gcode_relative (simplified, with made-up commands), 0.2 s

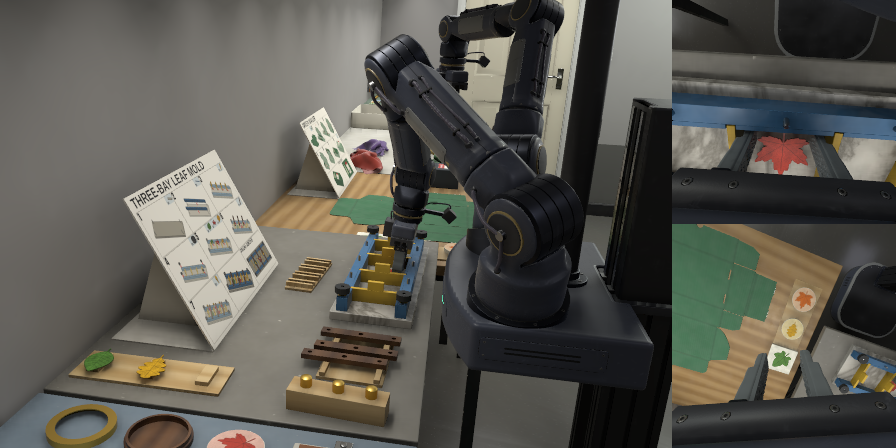R 203 -642 313, 0 0 -100, -42 91 0, 36. L 278 -182 34, 10 0 -100, 4 100 0, 60. Base. Camera 187 1147 570, 16 -94 -31, -98 -18 3

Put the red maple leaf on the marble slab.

T2 G91 G1 X0.1 Y-0.2 Z-0.9 A-0.3 B-0.3 C0.0 S64.0
